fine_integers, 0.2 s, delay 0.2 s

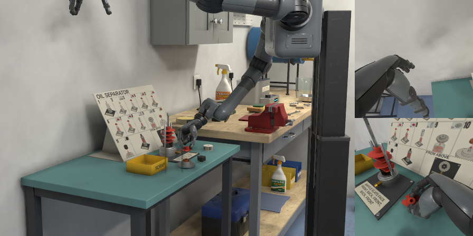R 466 -138 17, -2 61 -80, 99 -10 -11, 6, tips 16 32 123, 25 64 124, 6 45 64, -13 42 57. L 798 216 581, 0 2 -100, -100 -1 0, 96, tips 17 13 122, 29 -106 123, 6 -107 125, -18 -107 121. Base. Camera 446 1897 502, 3 -98 -17, -100 -3 0
46560,-13759,1669,-19479,-16925,-5447,640,1580,3169,12315,2508,6423,12441,560,4494,6388,-1345,4180,5689,79754,21578,58068,-22294,22008,218,9600,1690,1272,12193,2906,-10602,12347,560,-10694,12458,-1799,-10700,12100,0,0,0

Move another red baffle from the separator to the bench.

47124,-13267,5169,-19473,-16915,-5456,1772,1676,2293,12314,2626,7010,12440,560,4494,7021,-1345,4081,6189,79778,21584,58053,-22289,22028,226,9600,1690,1272,12193,2906,-10602,12347,560,-10694,12458,-1799,-10700,12100,-1,0,-1
